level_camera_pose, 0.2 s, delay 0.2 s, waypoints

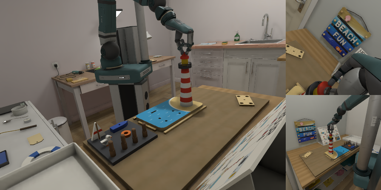R 165 101 752, 0 100 0, 71 0 -70, 0, tips 16 37 123, 17 56 123, 6 43 72. Base. Camera 1239, -4 34 94, 99 12 0
R541525438500600500571500430000t500500500i500500500m500500500 B500500500

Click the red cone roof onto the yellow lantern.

R541531438500600500571501430011t499492502i498510502m500500503
